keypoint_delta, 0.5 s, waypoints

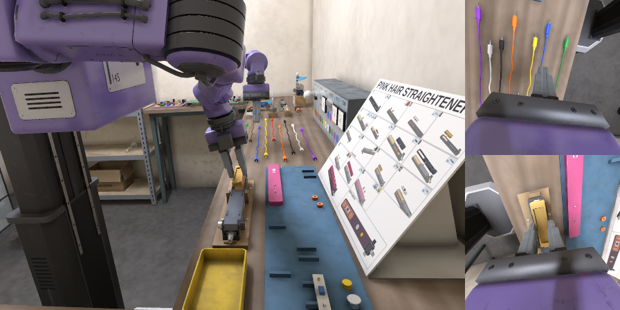R -6 281 714, 21 98 5, 97 -20 -12, 24. L 74 226 1073, -4 94 -34, -99 0 11, 0. Base. Camera 348, -2 32 95, 100 7 0

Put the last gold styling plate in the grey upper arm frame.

R501505501525494496479503501 L500500500496500501505500500 B500500500
